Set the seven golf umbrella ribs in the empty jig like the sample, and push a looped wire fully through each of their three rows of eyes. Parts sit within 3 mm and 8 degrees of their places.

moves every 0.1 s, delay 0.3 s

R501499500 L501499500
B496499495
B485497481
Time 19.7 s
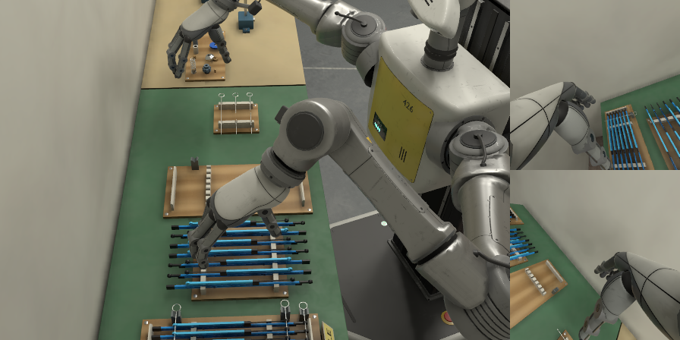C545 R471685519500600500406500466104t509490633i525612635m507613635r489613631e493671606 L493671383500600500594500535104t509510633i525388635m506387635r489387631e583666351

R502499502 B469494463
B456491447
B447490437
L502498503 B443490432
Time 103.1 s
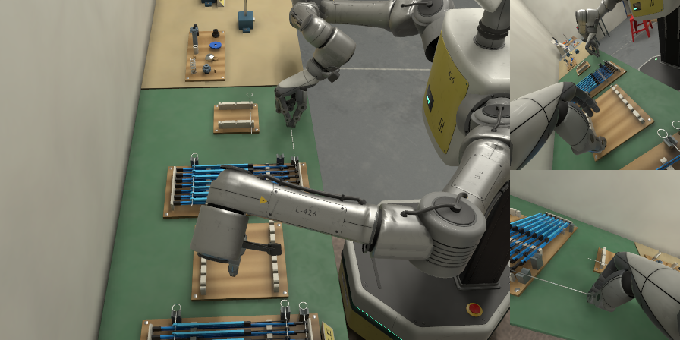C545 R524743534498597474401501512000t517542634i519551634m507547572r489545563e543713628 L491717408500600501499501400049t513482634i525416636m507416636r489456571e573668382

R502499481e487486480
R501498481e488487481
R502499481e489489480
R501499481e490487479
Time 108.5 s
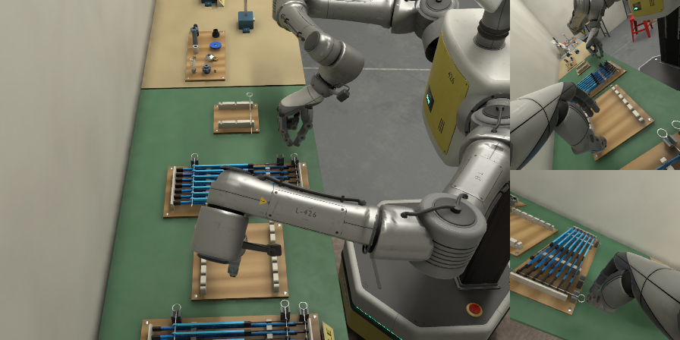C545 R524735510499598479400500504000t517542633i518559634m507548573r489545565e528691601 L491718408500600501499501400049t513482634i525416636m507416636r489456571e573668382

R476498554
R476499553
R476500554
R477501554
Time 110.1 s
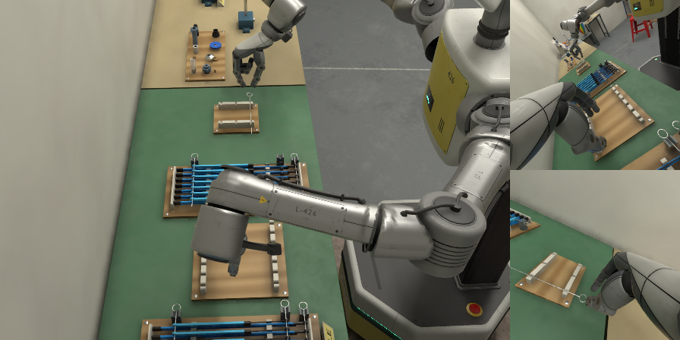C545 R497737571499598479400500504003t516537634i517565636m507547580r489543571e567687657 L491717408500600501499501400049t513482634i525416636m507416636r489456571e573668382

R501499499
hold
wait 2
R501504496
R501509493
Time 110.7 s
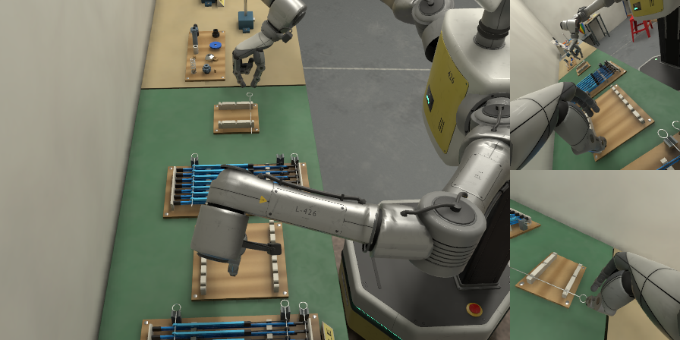C545 R497737571499598480400500504003t516537634i517565636m507547580r489543571e566687656 L491717408500600501499501400049t513482634i525416636m507416636r489456571e573668382

R501512493
R501510496
R501508498
R501506499t500502500i500498500
R502503500t501505500i500495500
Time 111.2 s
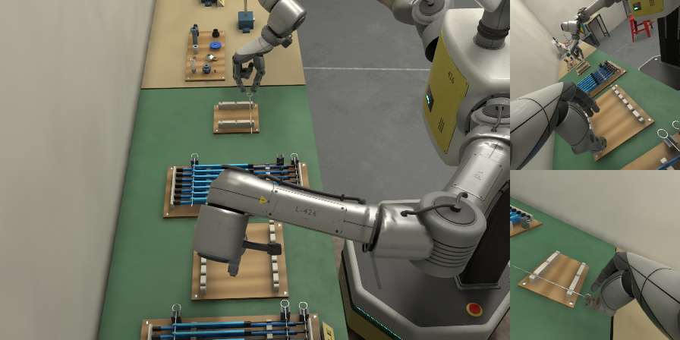C545 R497740569500598480400500504003t516537634i517565636m507547580r489543571e565689655 L491717408500600501499501400049t513482634i525416636m507416636r489456571e573668382

R503501501t501505500
R503500501t501505500i501494500
Rt501504500i501494500
R502499500t501504500
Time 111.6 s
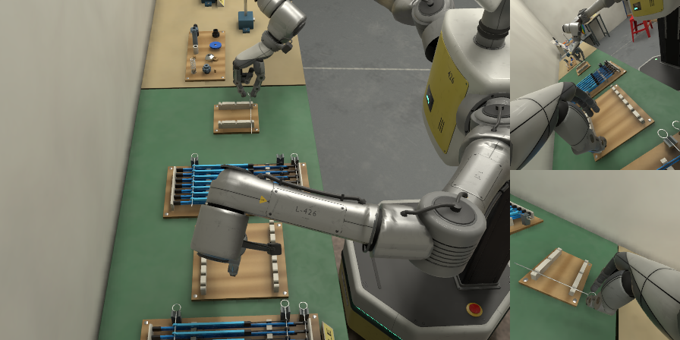C545 R497743568500598480400500504000t517538634i517563636m507547580r489543571e564690655 L491717408500600501499501400049t513482634i525416636m507416636r489456571e573668382

Rt500502499i500496498m500500499
Rt501506498i501492497m500500497r500500497
Ri501495498m500500496
Rt500504499i500497500r500500497
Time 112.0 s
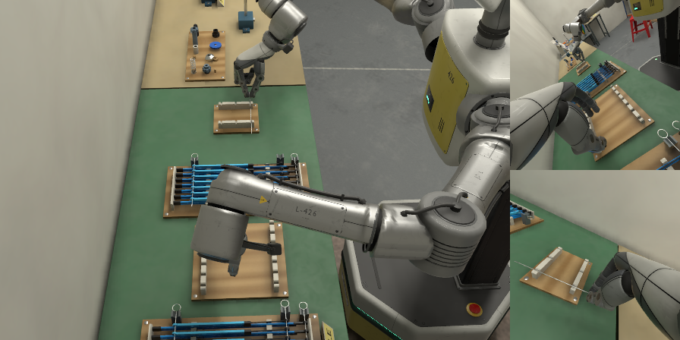C545 R498743568499598480400500504000t517543635i518557636m507547580r489543571e564690655 L491717408500600501499501400049t513482634i525416636m507416636r489456571e573668382

Rm500500497r500501497
Rt500503499m500500497
Rt500503499r500501498
hold
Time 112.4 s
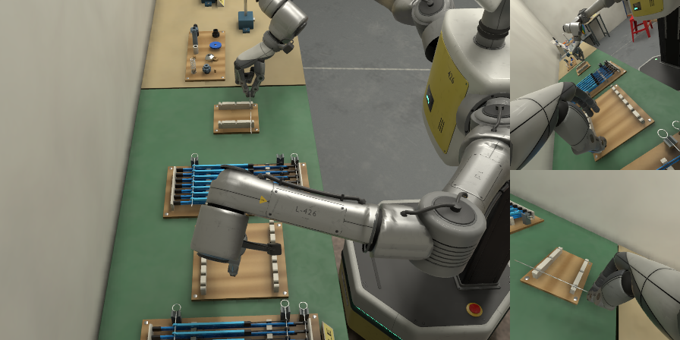C545 R498743568499598480400500504000t518545634i518554635m507547577r489543568e564690655 L491717408500600501499501400049t513482634i525416636m507416636r489456571e573668382

hold
R501495501
R501492501499500501500
R501488501
R502486499
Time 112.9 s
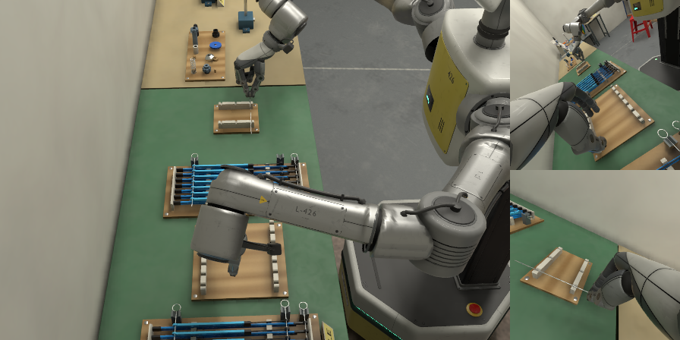C545 R498743568499598480400500504000t518545634i518554635m507547574r489545566e564690655 L491717408500600501499501400049t513482634i525416636m507416636r489456571e573668382

R506484492
R513484482
R521484470
R527485462
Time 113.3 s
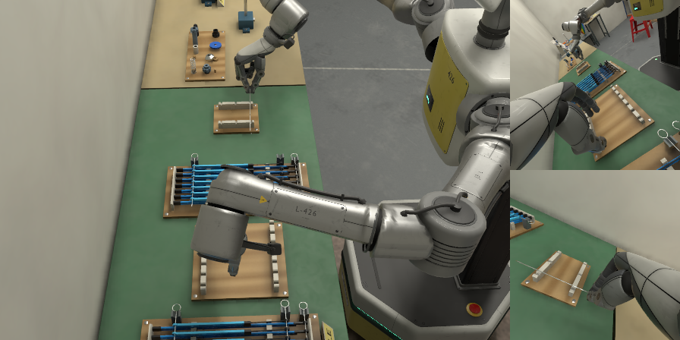C545 R498739568499598479400500504000t518545634i518554635m507547574r489545566e565688656 L491717408500600501499501400049t513482634i525416636m507416636r489456571e573668382

R530488458
R530492459
R525498466
R518503476t500504499i501496499
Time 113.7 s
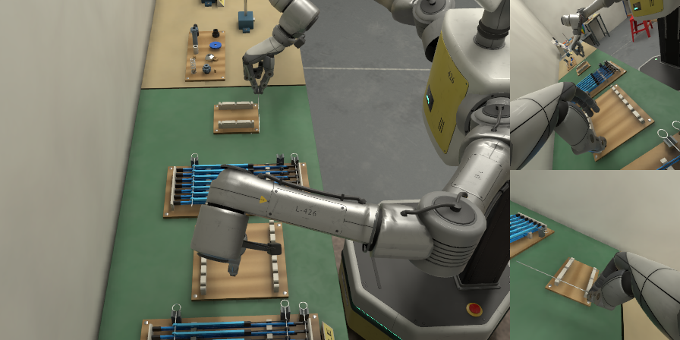C545 R505733557498598479400499504000t518545634i518554635m507547574r489545566e559687650 L491717408500600500499500400049t513482634i525416636m507416636r489456571e573668382

R510503488t500505499m500501499r500500499
Rt500504499i501497499
Rt500504499i500497499
R501499501t500504499
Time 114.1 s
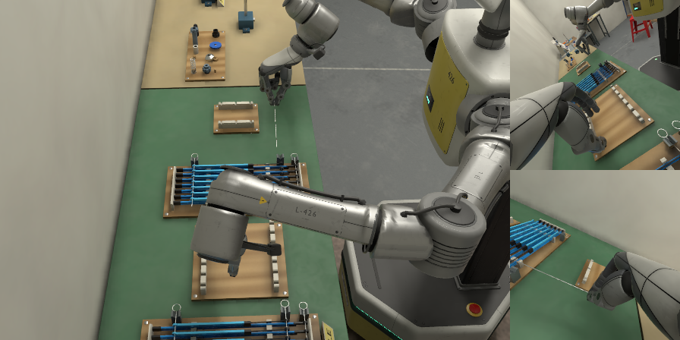C545 R515732543498598479400499504000t518545634i518554635m507547574r489545566e548687640 L491717408500600501499501400049t513482634i525416636m507416636r489456571e573668382

R501501500r500500501
R500507501497501499500
R499514502495502499500
R499515502
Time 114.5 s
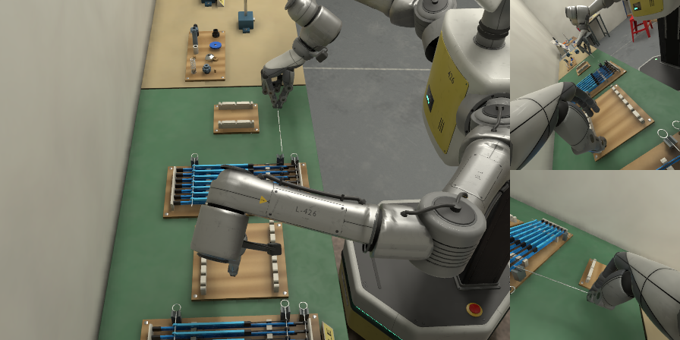C545 R516732542499598479400500504000t517544635i518553635m507548573r489545565e547688639 L491717408500600501499501400049t513482634i525416636m507416636r489456571e573668382

R501511501
R501508500
R501506499
R501504498
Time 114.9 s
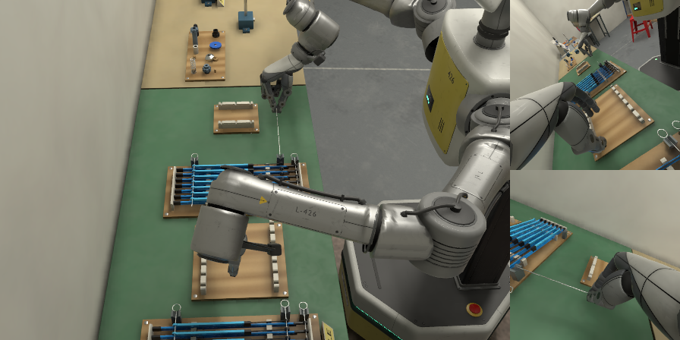C545 R515736542499597475400501506000t517544635i518553635m507548573r489545566e548691640 L491717408500600501499501400049t513482634i525416636m507416636r489456571e573668382

R501502496
R501501494
R501500492
R501499487
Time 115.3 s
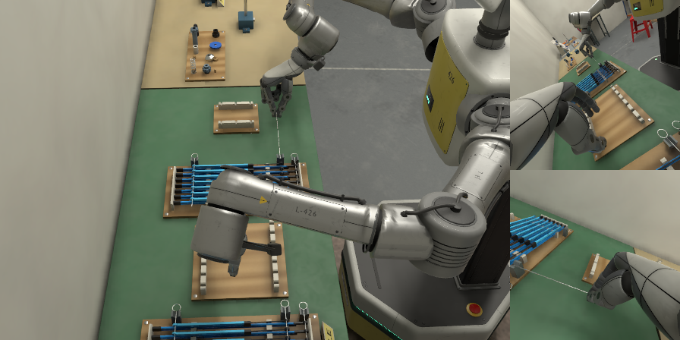C545 R516739541499597475400501506000t517544635i518553635m507548573r489545566e548693640 L491717408500600501499501400049t513482634i525416636m507416636r489456571e573668382

R502499483
R502499481t500506498i500499500
R502499481
R501499481
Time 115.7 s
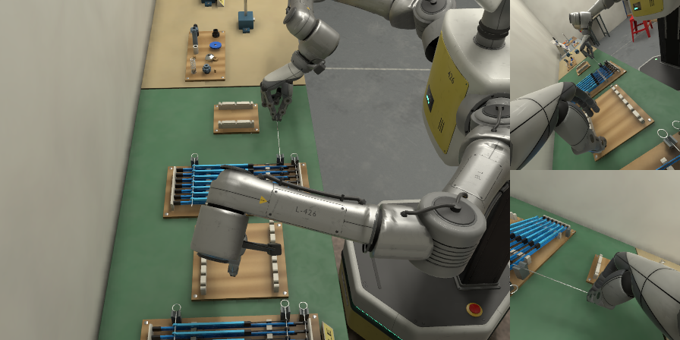C545 R516740538499597475400501506000t517544635i518553635m507548573r489545566e545694636 L491717408500600501499501400049t513482634i525416636m507416636r489456571e573668382

R501499481
R502499481t500503499i501496499
R502499481
R502499481
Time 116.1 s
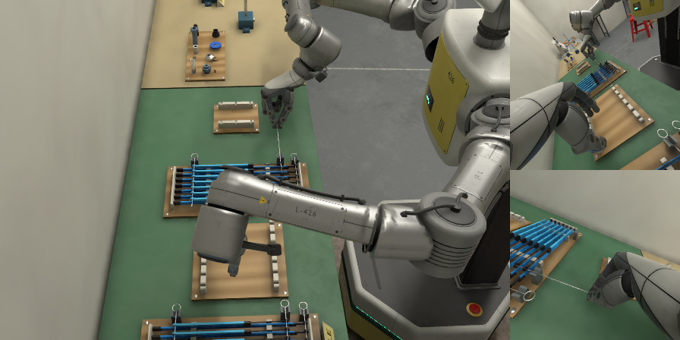C545 R516740529499597475400501506000t518546634i518555636m507548573r489545566e539695628 L491717408500600501499501400049t513482634i525416636m507416636r489456571e573668382

R502499481
R502499481
R501499481
R501499481
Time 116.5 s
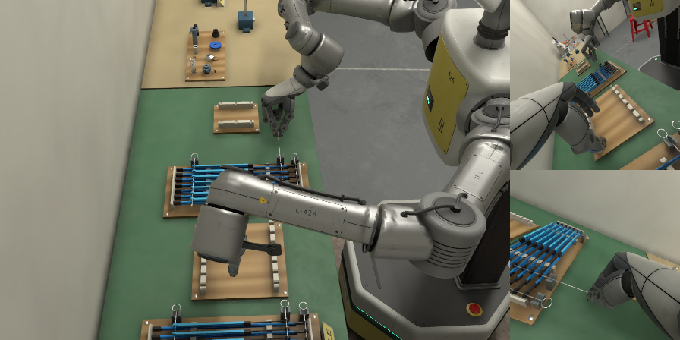C545 R516740521499597475400501506000t518545634i519554635m507548573r489545566e535696619 L491717408500600501499501400049t513482634i525416636m507416636r489456571e573668382

R502499481
R502499481
R502499482499500501500
R502499487
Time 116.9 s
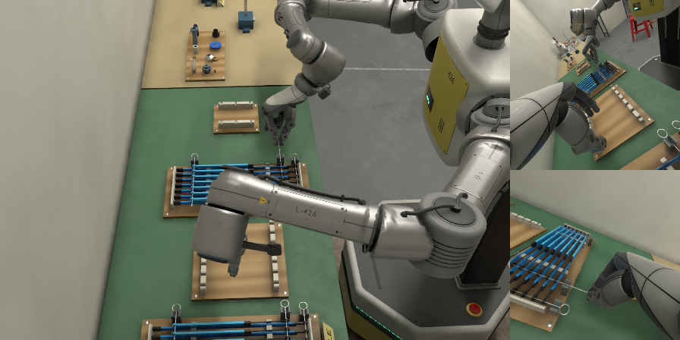C545 R516740513499597475400501506000t518545634i519554635m507548573r489545566e531696610 L491717408500600501499501400049t513482634i525416636m507416636r489456571e573668382

R501499492
R501500496
R501500498i500498499
Rt500501500i500499500
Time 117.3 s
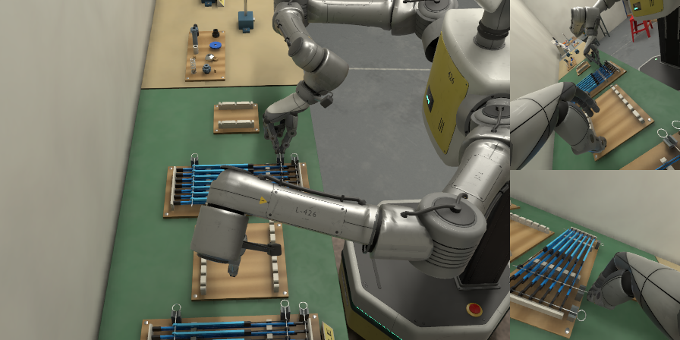C545 R517740506499597474400500506000t518545634i519554635m507548573r489545566e528696603 L491717408500600501499501400049t513482634i525416636m507416636r489456571e573668382

Rt500499500i500501500
hold
Ri500502501
Rt500500499i500503501
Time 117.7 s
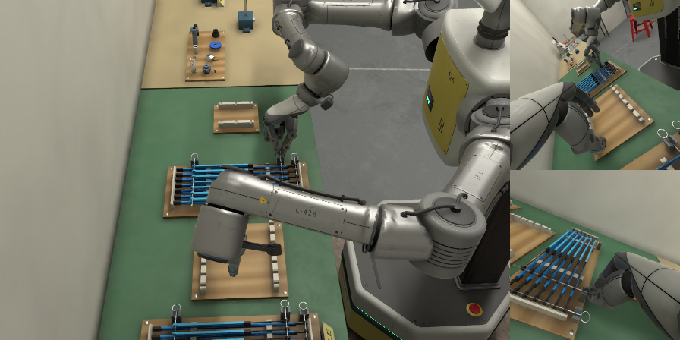C545 R516740504499597474400500506000t517544635i518553635m507548573r489545566e528697601 L491717408500600501499501400049t513482634i525416636m507416636r489456571e573668382

Rt500498500i500506501
Rt499493500i499510500m500500502r500500502
Rt498492500i498509500m500499505r500499504
Rm500499505r500499504
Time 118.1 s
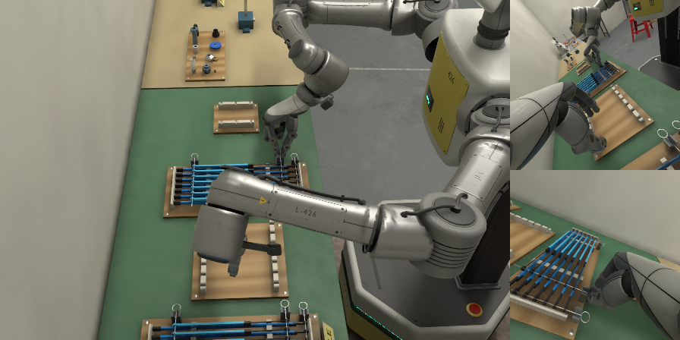C545 R517740504499597474400500506000t517543634i519555636m507548573r489545566e528697601 L491717408500600501499501400049t513482634i525416636m507416636r489456571e573668382

Rt500498500i499502500m500500502r500499503
Rt500501500m500500502r500500502
Rm500500502
hold
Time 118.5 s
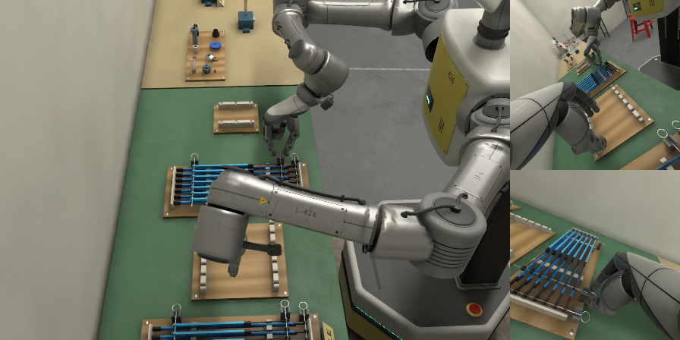C545 R517740504499597474400500506004t516535634i517565636m507547577r489544569e528697601 L491717408500600501499501400049t513482634i525416636m507416636r489456571e573668382

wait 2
R501498501501500500500
R501494500503499500500
R500490500505498500500t500502500i500498500
R497490500504498502500t500501500
R494493501501499504500t501505498i501494498m500500499r500500499
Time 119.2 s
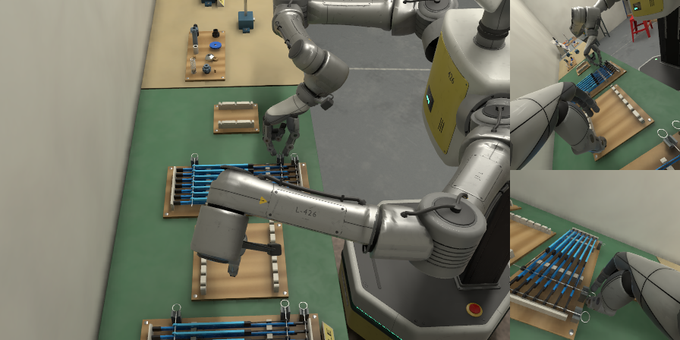C545 R517740504499597475400500506004t516536634i517565636m507547580r489544571e528696601 L491717408500600501499501400049t513482634i525416636m507416636r489456571e573668382

R493497501t500501500i500498500m500500501r500500501
R493499501i500499500
R499499501t500503499i501496499m500500499r500500499
R507498501t500500501i500499500m499500500r500499500
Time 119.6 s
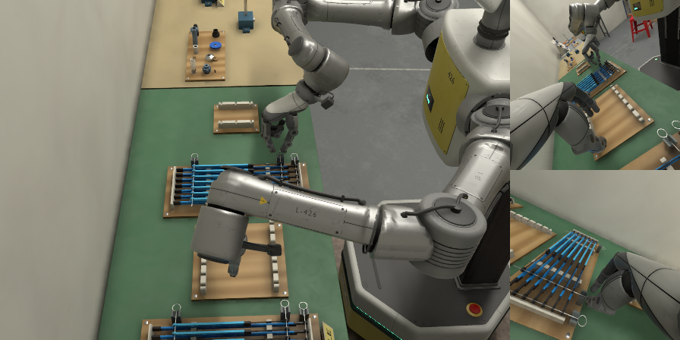C545 R515737504497598479400498504000t517538634i517562635m507547580r489544571e527693600 L491717408500600501499501400049t513482634i525416636m507416636r489456571e573668382

R512498501t500501500r500499500
R512499501t500503499i500497499m500500499r500500499
R508501501t500501500i500499500m500500501r500501500
R503503501i500502501m500500501
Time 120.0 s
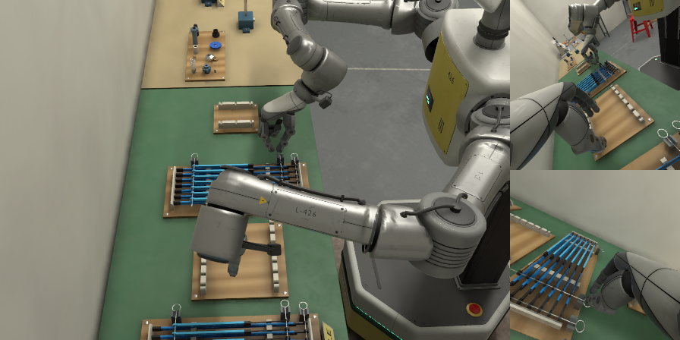C545 R514736504496598479400497504000t517540634i518559635m507547579r489543571e527692600 L491717408500600501499501400049t513482634i525416636m507416636r489456571e573668382

R500504501m500500501r500500501
hold
R501501501
R501499501
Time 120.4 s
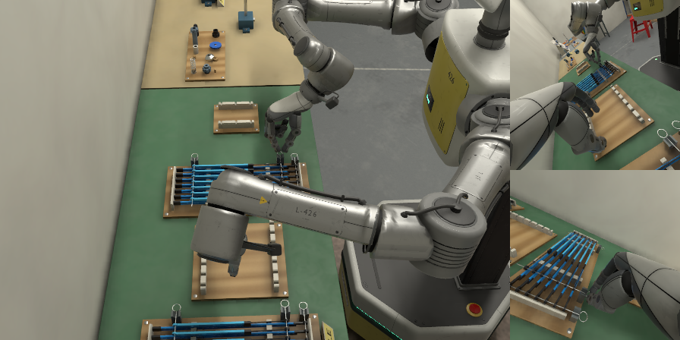C545 R517737504496598479400496504000t517541634i518559635m506547580r489544571e527693599 L491717408500600501499501400049t513482634i525416636m507416636r489456571e573668382

R501496501
R501492501
R500488503500500498500
R499483507500500497500t500499500i500501500e502495505
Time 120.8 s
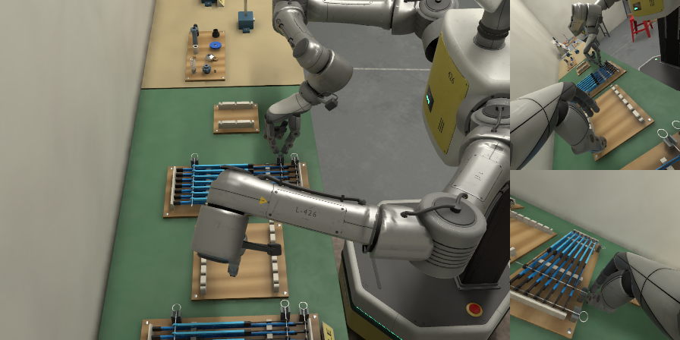C545 R517738504496598479400497504000t517540634i518561636m507547580r489543571e527693599 L491717408500600501499501400049t513482634i525416636m507416636r489456571e573668382

R499472517500500497500t499495500i499505500 Le497500502
R500463527t499492500i499508499
R500457535t499490500i499510500
R500463538t498489500i499511500e514482535
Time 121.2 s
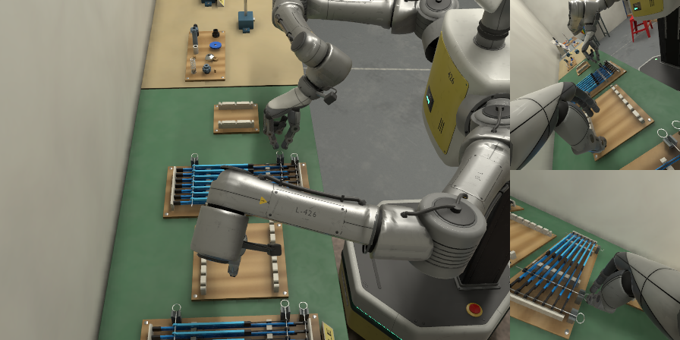C545 R517733505498598479400499504000t517540634i518561636m507547580r489543571e528691601 L491717408500600501499501400049t513482634i525416636m507416636r489456571e573668382

R499474532t498489500i499511500e513490530
R500487524t498489500i499511500e510498522
R500495513t499492500i500508500
Ri500505500
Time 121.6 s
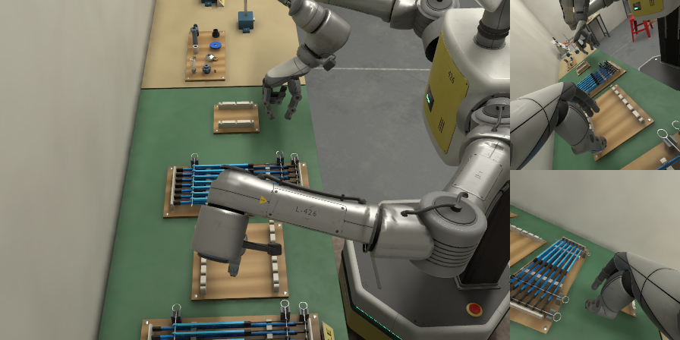C545 R517718518499598479400500504014t515530634i517572636m507547580r489543571e532682613 L491717408500600501499501400049t513482634i525416636m507416636r489456571e573667382

R501499501
hold
hold
hold
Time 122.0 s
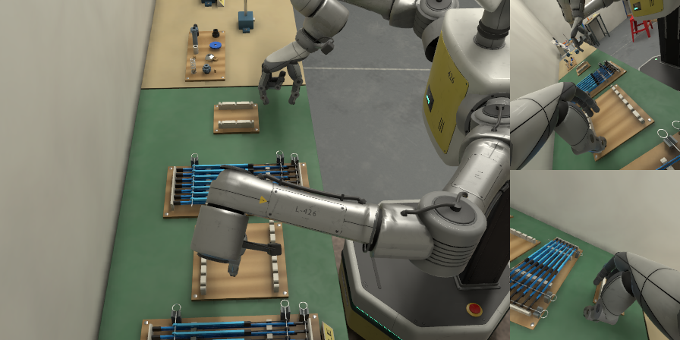C545 R516715524499598479400500503030t513519634i516583636m507547580r489543571e535681619 L491717408500600501499501400049t513482634i525416636m507416636r489456571e573668382

hold
R500500502
hold
R501499502
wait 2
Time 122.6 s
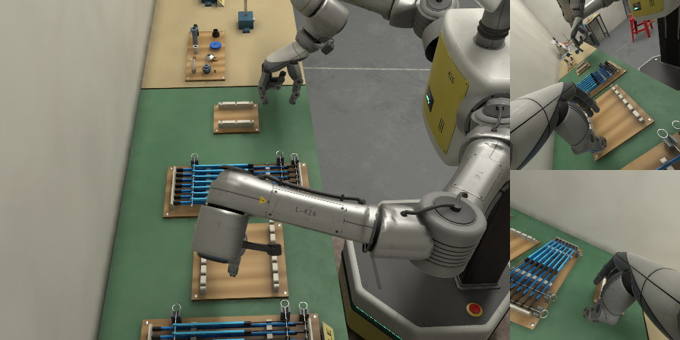C545 R516715524499598479400500504031t513518634i516584636m507547580r489543571e535681619 L491717408500600501499501400049t513482634i525416636m507416636r489456571e573668382

hold
hold
hold
hold
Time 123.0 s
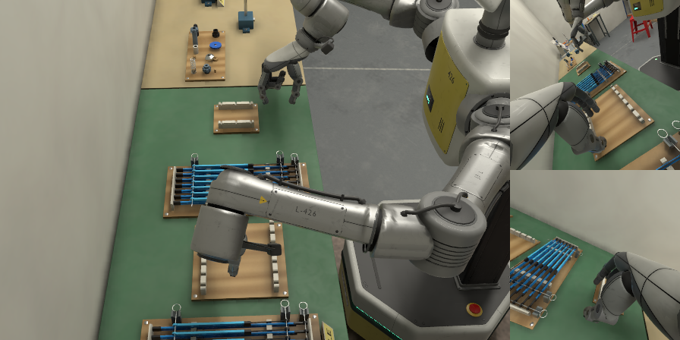C545 R516715524499598479400500504031t513518634i516584636m507547580r489543571e535681620 L491717408500600501499501400049t513482634i525416636m507416636r489456571e573668382

hold
hold
hold
hold
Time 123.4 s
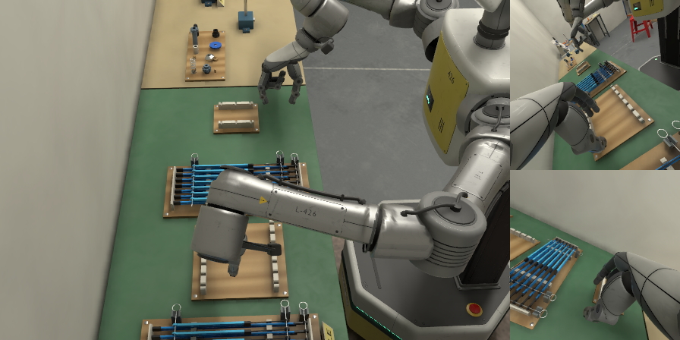C545 R516715524499598479400500504031t513518634i516584636m507547580r489543571e535681620 L491717408500600501499501400049t513482634i525416636m507416636r489456571e573668382

done
